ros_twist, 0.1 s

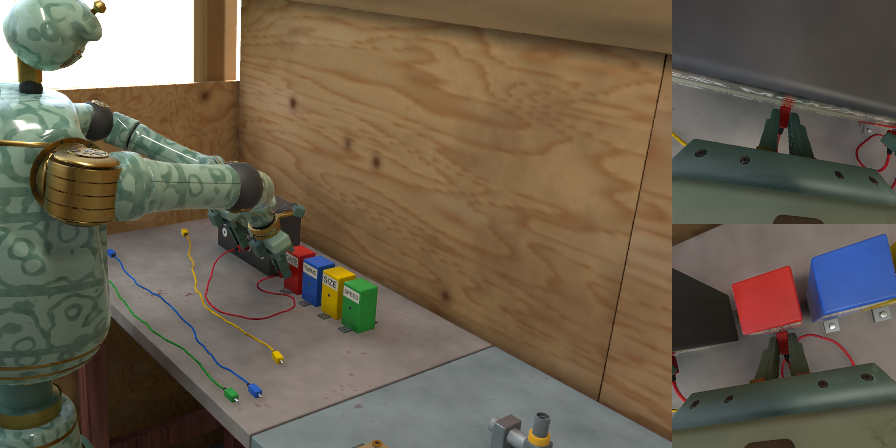R 601 55 58, 43 5 -90, 0 -100 -6, 14. L 598 246 65, 42 -5 -91, 2 -100 6, 14. Base. Camera -306 -1327 752, 57 75 -33, 81 -59 6

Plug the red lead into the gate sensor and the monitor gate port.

right_twist: {linear: {x: 0.033, y: 0.002, z: 0.001}, angular: {x: 0.00, y: 0.03, z: 0.00}}
right_gripper: {position: 0.000}
left_twist: {linear: {x: 0.000, y: 0.000, z: 0.000}, angular: {x: 0.00, y: 0.00, z: 0.00}}
left_gripper: {position: 0.000}
cmd_vel: {linear: {x: -0.003, y: 0.000}, angular: {z: 0.00}}
